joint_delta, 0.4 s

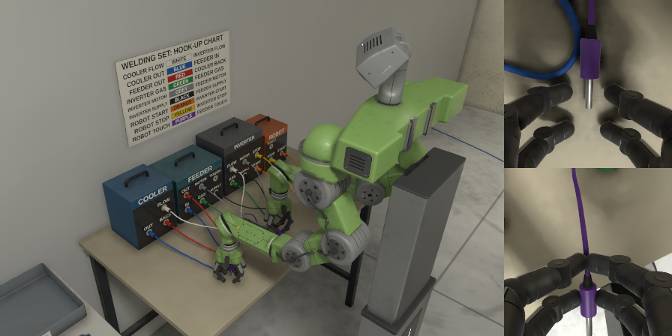R joints -30 -37 83 54 137 123 -75, 386 -25 126, 0 0 -100, -47 -88 0, 0, tips 18 -7 144, 18 5 142, -18 12 145, -18 -13 145. L joints 1 -32 68 49 33 -101 64, 426 198 15, 2 -3 -100, -83 -56 0, 26, tips 19 21 147, 18 -21 147, -18 -20 146, -18 19 146. Torso joints 842. Base. Camera -419 1025 1227, 56 -63 -53, -74 -67 1

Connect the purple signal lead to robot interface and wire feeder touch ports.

R500501501499499501500500t500522487i500472482m500463477r500537477 L501501496499500505497482t500491500i500510500m500506501r500495501 B500500500
